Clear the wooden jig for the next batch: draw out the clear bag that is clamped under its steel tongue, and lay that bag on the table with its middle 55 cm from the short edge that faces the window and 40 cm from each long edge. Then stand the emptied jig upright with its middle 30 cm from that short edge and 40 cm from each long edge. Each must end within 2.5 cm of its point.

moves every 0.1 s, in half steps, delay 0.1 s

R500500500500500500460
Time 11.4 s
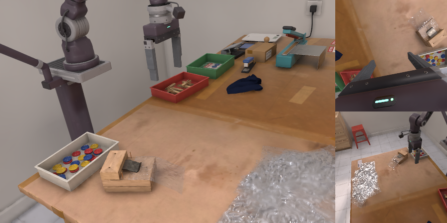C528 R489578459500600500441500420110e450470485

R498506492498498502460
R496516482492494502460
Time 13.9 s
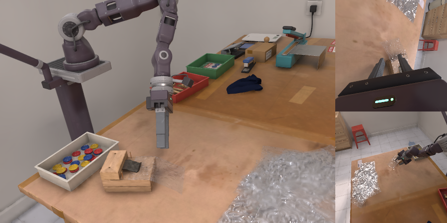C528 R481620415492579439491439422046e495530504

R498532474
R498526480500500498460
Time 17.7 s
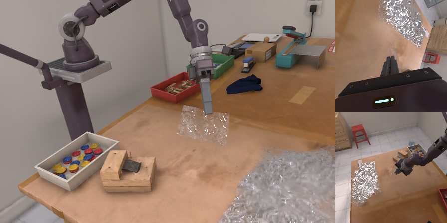C528 R521607443504583444507444418002e487508514

R579502589508478500500
R577506589508480500500
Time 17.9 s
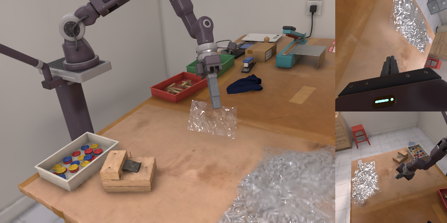C528 R529607452507584446513446417002e487508516

R573512587508480500500e504512504
R557524574506484500500e508522506
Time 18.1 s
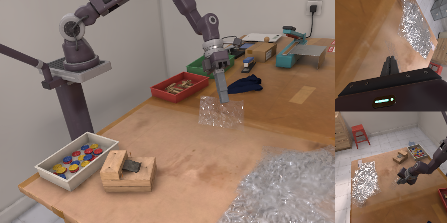C528 R536608461511585449519448417002e487509517

R540536558504488500500
R522550544504492500500
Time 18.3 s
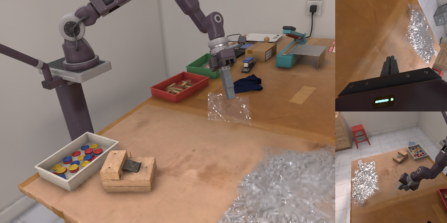C528 R541610468513586451523449417002e489512518

R510556532502494498500
R500560524
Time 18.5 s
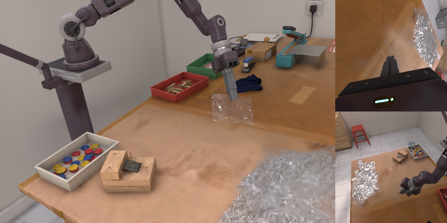C528 R543615472514587452525450417002e490516519

R496562518
R496552514
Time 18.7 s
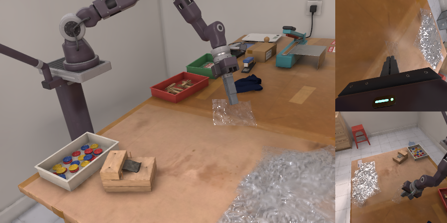C528 R543621474515586452526450418002e491521522

R496540512500500500520
R498524508
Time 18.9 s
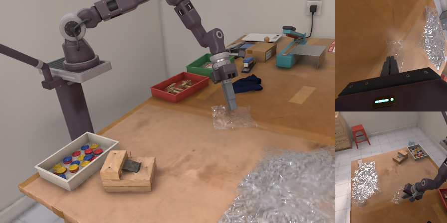C528 R543626475515586452526450418002e491525523

R498514504
R500506500
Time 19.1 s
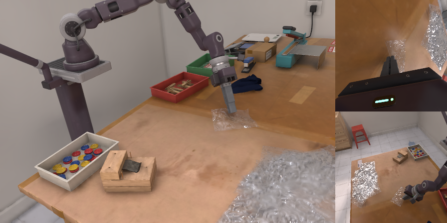C528 R543628476515586452526449418002e491526524

R500502500
hold
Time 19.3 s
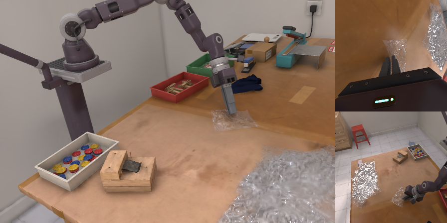C528 R543629476515586452526450418022e491526524

hold
hold
